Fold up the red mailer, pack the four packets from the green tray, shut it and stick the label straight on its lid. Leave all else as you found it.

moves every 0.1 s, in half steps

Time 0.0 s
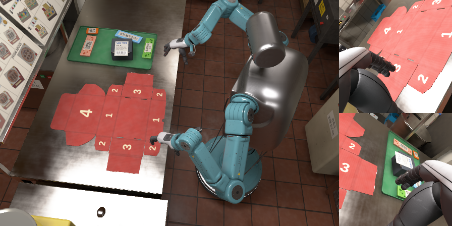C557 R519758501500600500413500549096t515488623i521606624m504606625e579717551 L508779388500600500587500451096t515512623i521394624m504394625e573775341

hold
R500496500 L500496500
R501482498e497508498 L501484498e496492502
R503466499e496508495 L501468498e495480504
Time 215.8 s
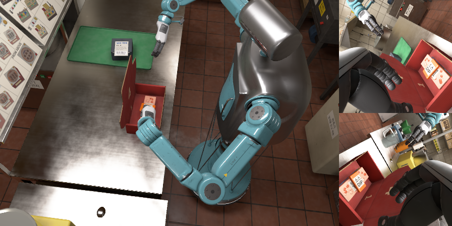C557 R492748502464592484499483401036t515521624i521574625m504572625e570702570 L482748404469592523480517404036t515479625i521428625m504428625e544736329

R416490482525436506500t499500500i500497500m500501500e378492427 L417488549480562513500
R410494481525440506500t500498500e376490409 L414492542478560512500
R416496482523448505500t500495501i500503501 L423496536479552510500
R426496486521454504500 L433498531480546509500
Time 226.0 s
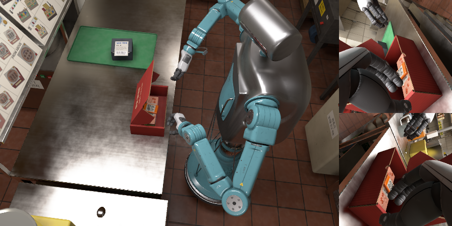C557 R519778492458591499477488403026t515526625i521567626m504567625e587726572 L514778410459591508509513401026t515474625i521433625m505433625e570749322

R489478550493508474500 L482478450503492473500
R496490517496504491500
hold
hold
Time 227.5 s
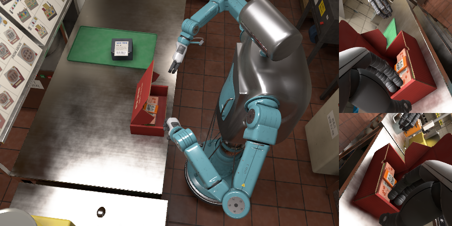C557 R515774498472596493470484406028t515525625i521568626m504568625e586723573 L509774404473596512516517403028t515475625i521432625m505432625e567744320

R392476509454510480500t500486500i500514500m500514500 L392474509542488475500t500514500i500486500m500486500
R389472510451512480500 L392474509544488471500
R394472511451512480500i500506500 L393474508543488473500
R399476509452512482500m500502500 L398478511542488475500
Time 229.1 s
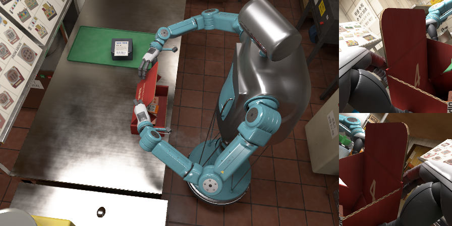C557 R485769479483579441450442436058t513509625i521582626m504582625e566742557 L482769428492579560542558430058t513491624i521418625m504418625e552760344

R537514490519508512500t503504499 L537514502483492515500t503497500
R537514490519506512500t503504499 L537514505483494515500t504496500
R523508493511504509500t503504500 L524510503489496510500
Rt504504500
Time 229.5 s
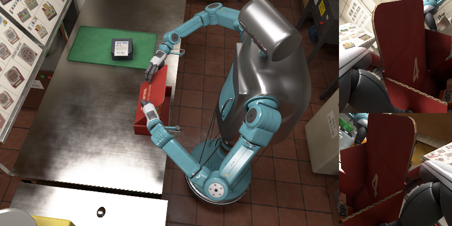C557 R492771478474583452451445432057t514510624i521582626m504582625e570737562 L488772428481584551540554426057t514490624i521418625m504418625e557760340

L502502501
Lt504497500
Rt504504501
hold
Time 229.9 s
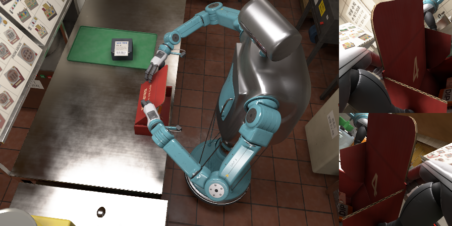C557 R492771478473583452451445432057t515510624i521582626m504582625e570737562 L488772428481584551540554426056t515489624i521418625m504418625e558760340

R497502498504498498500t503505501 L499502502498504499500t504497500
R493506496509492496500 L497506505491508499500
R492510495511490498500 L491508506488510500500
R488512497509492501500 L487512506492508502500
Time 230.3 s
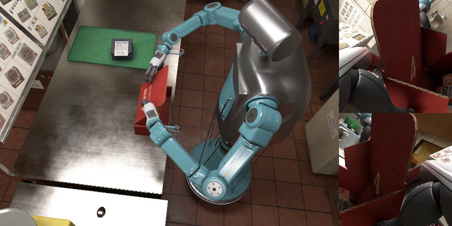C557 R491772478477586455453450427055t517512625i521582626m504582625e568737561 L487773429483587547536550421056t517489624i521418625m504418625e555759341

R485512498506494506500e487502491 L485514505496506507500
R484512499502498511500t500503500 L486514503498502511500t500497500
R486516500501500513500 L487514501500500512500
R488518500500500514500t499502500 L488518500500500514500t499497500
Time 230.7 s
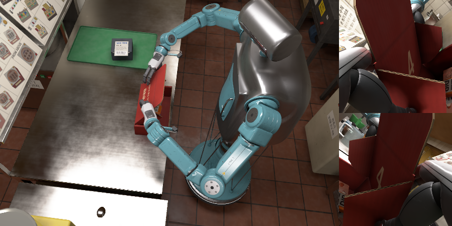C557 R488775478472586457458449425055t517512625i521582626m504582625e566738560 L485775429479586546531550419056t518489624i521418625m504418625e554760342

R495516497508498505500 L496518502491502506500t498497501
R508514495523498486500 L508516503476502489500
R515518495533498474500t499502499 L516518501465502480500t498497500
R518524497535498475500 L519524500462504481500
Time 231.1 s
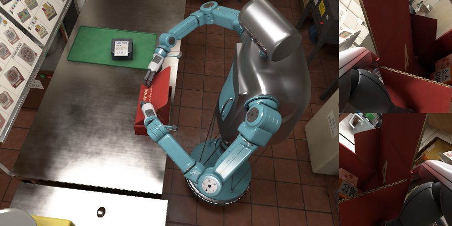C557 R490778477478593469457463418056t515512625i521583626m504582625e562734559 L486779429483593533532537413057t515489625i521416625m504418625e550758343

R520532498532496480500 L521530501465504485500t499496500
R519536500527494484500 L519536500470504488500i500502501
R504518500516494489500t500498500i500498499 L507520500482506491500t500499500i500503501
R486480503502492494500 L487482499497510493500t500502500
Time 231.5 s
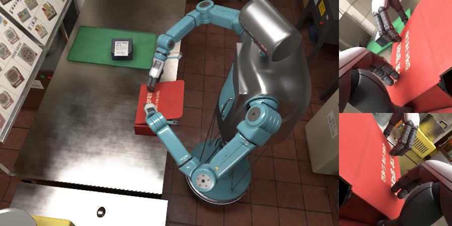C557 R493784478490599487457484411054t515514624i521583625m504582625e557731557 L490784428493599514531516406054t515486625i521416626m504418625e545756346

R469452504490492494500i500498500 L471456498508510491500i500504500
R461448506485492486500 L462448500512506484500
R459456505484494480500 L457456501513506480500t501502500i500501500
R456464505484494480500i500501500 L454464502514506478500i500499500
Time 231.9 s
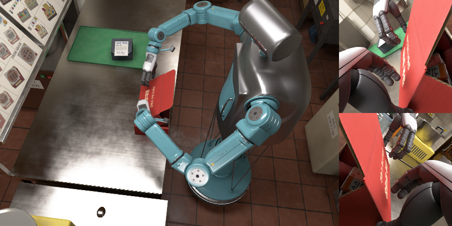C557 R487775478501597477460480411055t515512624i521582625m504582625e552730553 L483775429504598522527520406054t515488625i521420626m504418625e538751350

R455470511485494483500i500501500 L453470496513504480500
R456472521488496485500 L453472484511504483500
R467478522493498488500 L464480482506504490500
R484490511 L482490491
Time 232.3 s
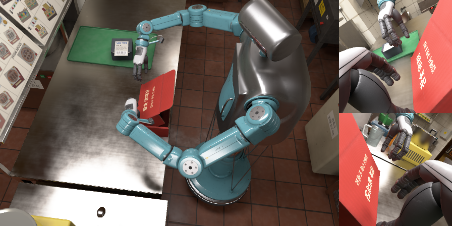C557 R478769482512594469461476411055t515512624i521582625m504582625e545729546 L474769427517594529527524407056t515489625i521419626m504418625e531745356

Li500499500
L500498500500498500500
L500500500
hold
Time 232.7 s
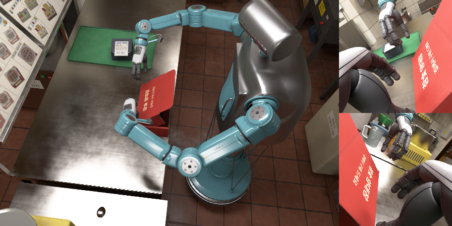C557 R478768482513594469461476411055t515512624i521582625m504582625e544729545 L474769426517594529527524407056t515489625i521418626m504418625e530745357

hold
hold
R519504538492526486500t500497500i500502500m500502500e537496543 L516482508498494503500t500506500i500494500m500494500
R536508573486552470500 L531464518495490508500t500512500i500488500m500488500
R549510586482566465500 L542456524494488510500
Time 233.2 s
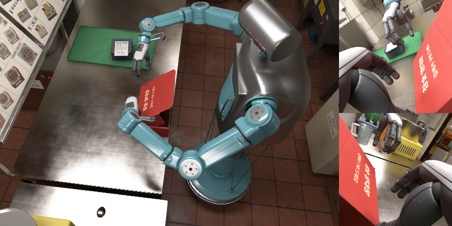C557 R481769489516591462443477421058t515510624i521584625m504583625e552728553 L477765428513595528530523407066t515493625i521412626m504413625e532745354

R549512576481566467500 L540458526495486508500
R548516554478564472500 L538458522495486508500
R548522533472564477500 L538456522495486508500
R550528511469566485500 L538458526495486508500
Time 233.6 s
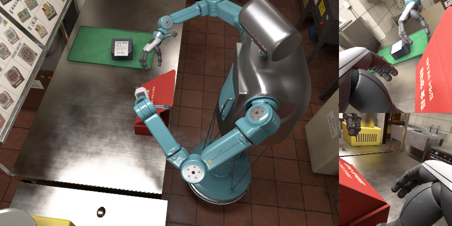C557 R492772500511580441410483461060t515509624i521584625m504584625e572727567 L485756433504597525538521410080t515501625i521406626m504406625e533745350

R548530495469564490500e568476531 L535464527496488507500
R533520490475546494500e535470520 L522476521497492505500
R517508492483526496500 L509488513499494502500
R513504487488514497500e512502503 L504496509
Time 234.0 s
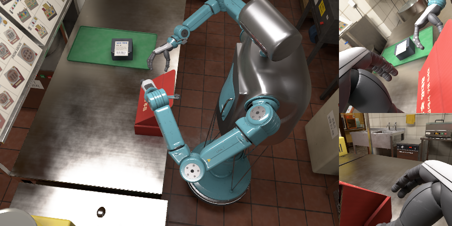C557 R498776499492568428401485496060t515509624i521584625m504584625e582722572 L490751437498597522544521412080t515501625i521406626m504406625e532744351

R514506490491512499500e527534498 L506496509499498502500
R512508496492514497500 L508494510
R510508499492516497500 L506494509499498502500
R508506498494516498500 L505496510
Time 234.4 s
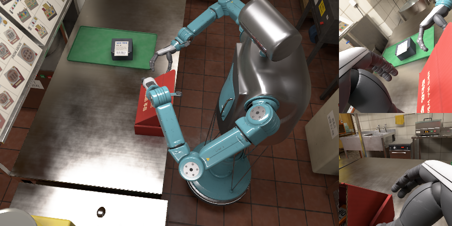C557 R501777497486564424401486507060t515509624i521584625m504584625e588730571 L491750439497598522545521413080t515501625i521406626m504406625e531744352

R511508498494516498500e534538491 L506496509499498502500
R512508496491518499500e536540488 L505496510499496502500
R519512493486526496500e551560476 L508496517499494502500
R525516490482534495500e567576462 L510496525499494502500
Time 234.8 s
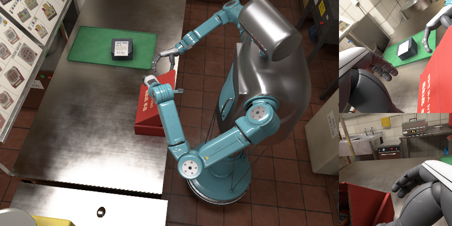C557 R503779496476559423403489522060t515509624i521584625m504584625e597740568 L492749442496598521547520414080t515501625i521406626m504406625e530743354

R528518489482538495500e574582450 L512494529499494502500
R526520486481538497500e578592429 L512492534499494502500
R522526481481538497500e580600404 L514494545498492503500
R510530478484532495500 L517494551498490503500
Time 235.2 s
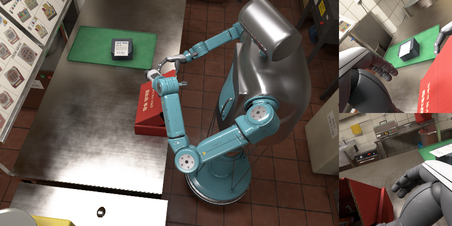C557 R508783493456549424413497549060t515509624i521584625m504584625e613759554 L495748449493598519551520416080t515501625i521406626m504406625e528743361

R488530474492518497500 L519492552498490503500
R473530471 L516492553498490503500
R467530470 L518494554498488503500
R471526475 L514494542498490503500
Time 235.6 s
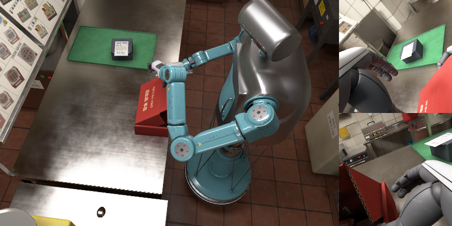C557 R504789487451547427417500556060t515509624i521584625m504584625e613769542 L498746461489598517557520420080t515501625i521406626m504406625e525743372

R480522480 L509496520
R485518486 L502498504
R493518493
R497514498
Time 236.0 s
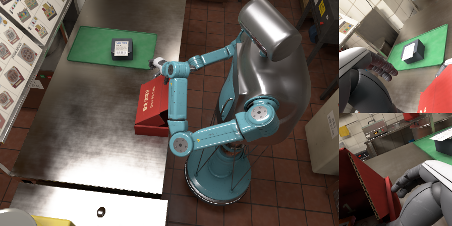C557 R500793484451547426417500555060t516509624i521584625m504584625e610772538 L499746463488598516558520421080t515501625i521406626m504406625e524742375

hold
Rt498500501
Rt497501501
Rt496501500
Rt496502500 L503504499
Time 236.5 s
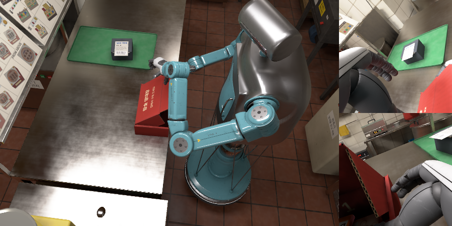C557 R500794484451547426417500555061t517508625i521584625m504584625e609772538 L499746463488598516558520421080t515501625i521406626m504406625e524742375

R500504500 L519522500
Rt495502500 L537540498
L543546496
Rt495502500 L540544497
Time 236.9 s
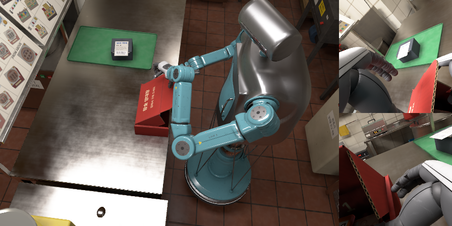C557 R500794484451547426417500555060t516509625i521584625m504584625e609772538 L505752463488598516558520421080t515500625i521406626m504406625e527747373

L534546498503500502500
Rt495502499 L528548497510500506500
L520554494519500512500
Rt498503500i500498500m500499500 L510560492526500519500t502501499
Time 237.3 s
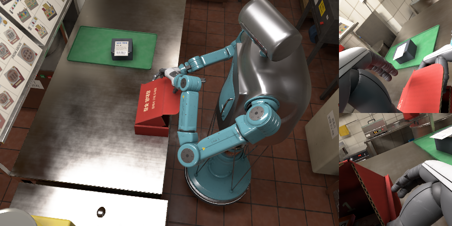C557 R500794484451547426417500555060t515509624i521585625m504584625e609772537 L511761462483596523557528423079t514500625i521406626m504406625e535755367

Rt500507500i500495500m500498500 L496558491533500523500
Rt500505500i500496500 L485556490533500523500
Rt499503500i500497500 L471548493523500517500t503502500
Ri500499500m500501500 L459540498511500509500
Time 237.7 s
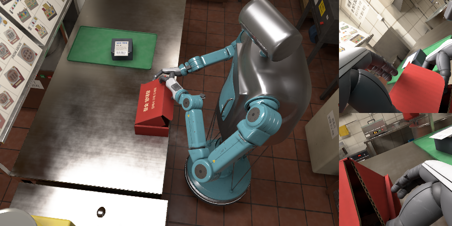C557 R500794484451547427417500556056t517512624i521583625m504582625e610772537 L509771461470586541552551431080t517501624i521406626m504406625e549764356

Rt498501500 L451530502501500503500
Rt498500500 L454524506495500497500t498500500
L469512504t496499500
Rt498500500i500501500 L485506502
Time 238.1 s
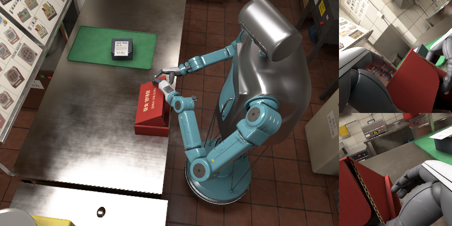C557 R500794484451547426417500556058t517511624i521583625m504583625e610772537 L501776462471587540552549430082t519503624i521406626m504406625e546763357

Lt495498501
Rt498500500 Lt494497501
hold
Rm500501500 Lt494497500
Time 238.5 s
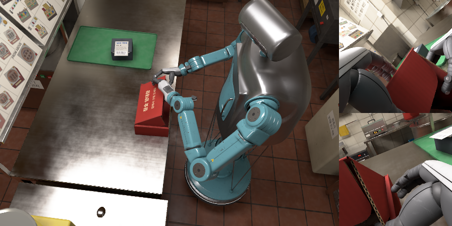C557 R500794484451547426417500555058t517510624i521584625m504583625e609772537 L501776462471587540552549430081t517502625i521406626m504406625e546763357

hold
hold
Lt496498500
R501500503 Lt496498500
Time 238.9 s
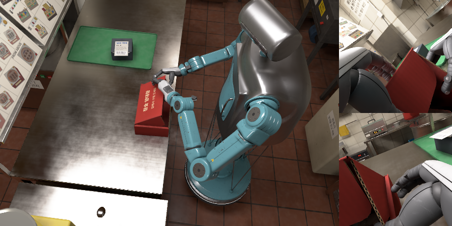C557 R500794484451547426417500555059t518510624i521584625m504584625e609772537 L501776462471587540552549430080t515501624i521406626m504406625e546763357

R509490508 L496506500496500500500e493492500
R518476516 L497512501494500498500e489492502
R528464527500498500500t498499500 L499512502493500496500e492494505
R535460534 L501512503493500496500e495498508
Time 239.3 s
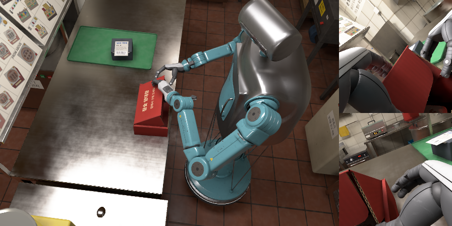C557 R505788488452547426416500555059t515510624i521584625m504584625e612769542 L501777462473589537553545429080t514500625i521405626m504406625e545762358

R540460537 L503518502493500496500e498500506
R541464536 L508528503495500497500e502506504
R525476523 L509532501t498499500i501502500e512510500
L507532500500500500500i501503500
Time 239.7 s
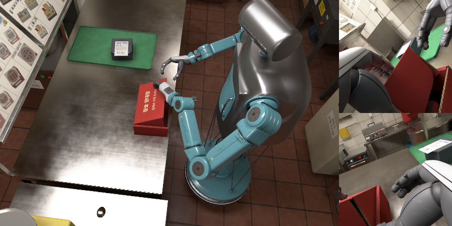C557 R512782494452547426416500555060t515509624i521584625m504584625e619761550 L503782462474590535554543428082t514501624i521403625m504406625e546763358

L503524499
Lt499498500i501504500
Lt499497500
Li500505501
hold
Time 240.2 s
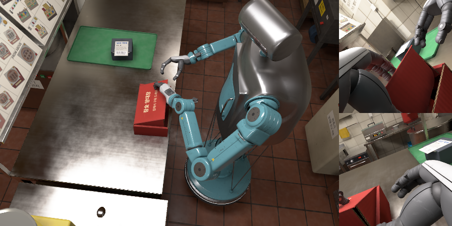C557 R511782494452547426416500555060t515509624i521584625m504584625e619761550 L504784462474590536554544428082t515502624i522404625m504406625e548764358

L503504495497500498500i500505501
L511500483492500495500t499496500i500506501
L517500477488500492500
L519502477488502492500i499508501
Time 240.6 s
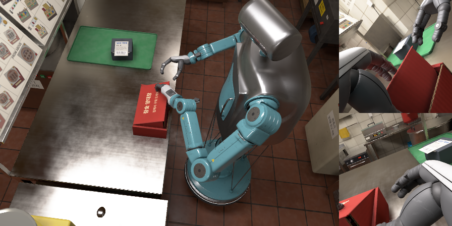C557 R511782494452547426416500555060t515509624i521584625m504584625e619761550 L506784459477592531556539427082t515501624i522403625m504406625e547763356

L522514483487502491500
L520526491483500489500i499509501
L515534498486500489500
L509536501489500491500t500501500i500508501
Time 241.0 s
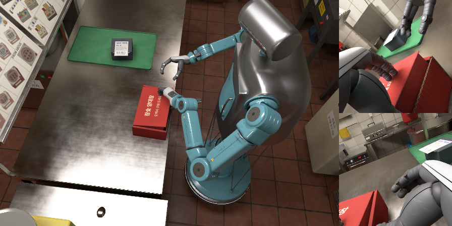C557 R511782494452547426416500555060t515509624i521584625m504584625e619761550 L510789457484596522558528423078t514499624i521407625m504406625e547763357

L506534499t501502500i500506501
L504528500
L503520499498502499500i500503501
Li500501500
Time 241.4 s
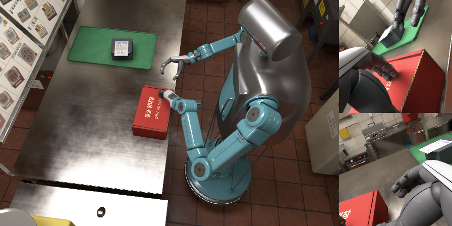C557 R511782494452547426416500555060t515509624i521584625m504584625e619761550 L511793457485597521558526423078t515500624i521410626m504405625e548764357

R500500500 Li501500500m500501500
Li501499500
hold
R496500502502500501500t500503500i500497500m500497500 L502506501500500500500i501498500
R480498520516500508500t500508500i500492500m500492500 L502504501505502503500i501498500m500502501
